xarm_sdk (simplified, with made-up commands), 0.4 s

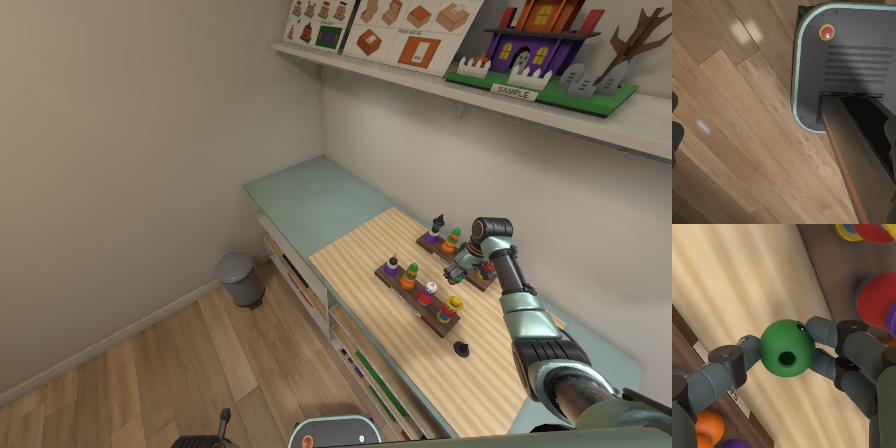R 517 -440 943, 0 0 -100, -23 97 0, 26, tips 0 -22 145, 12 21 146, -12 22 147. L 125 249 806, 0 0 -100, -1 -100 0, 126, tips 0 75 145, 12 -74 147, -12 -74 147. Base. Camera 133 -5 1614, 70 -4 -71, -5 -100 0
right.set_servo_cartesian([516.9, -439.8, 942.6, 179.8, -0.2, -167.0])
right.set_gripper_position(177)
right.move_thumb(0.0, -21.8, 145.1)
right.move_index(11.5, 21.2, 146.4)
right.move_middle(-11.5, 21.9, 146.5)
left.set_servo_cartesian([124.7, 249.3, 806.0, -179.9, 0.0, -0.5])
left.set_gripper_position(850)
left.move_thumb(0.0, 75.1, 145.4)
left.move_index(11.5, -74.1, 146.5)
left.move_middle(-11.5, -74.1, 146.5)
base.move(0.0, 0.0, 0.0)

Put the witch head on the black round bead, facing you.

right.set_servo_cartesian([589.9, -357.8, 973.1, 180.1, -0.1, -174.8])
right.set_gripper_position(76)
right.move_thumb(0.0, -10.6, 141.1)
right.move_index(11.5, 13.0, 144.2)
right.move_middle(-11.5, 12.9, 143.7)
left.set_servo_cartesian([124.9, 249.4, 805.9, -179.9, 0.1, -0.5])
